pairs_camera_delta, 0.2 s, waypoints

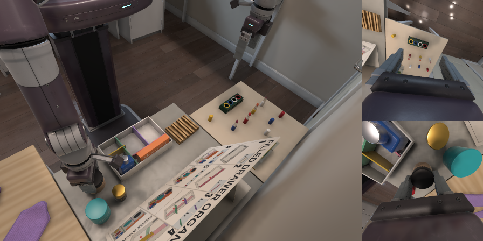R -255 167 588, -12 60 79, 12 80 -59, 54. L 229 -252 732, -11 60 79, 64 -56 52, 94. Base. Camera 645, 12 -60 -79

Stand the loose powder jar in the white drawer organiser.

R: position x=+3 y=-15 z=-20 rotation rx=-0.1 ry=+0.0 rz=+0.0 grip=-10 | L: position x=+0 y=+0 z=+0 rotation rx=-0.1 ry=+0.0 rz=+0.0 | base forward=+0 left=+0 turn_left=+0.0
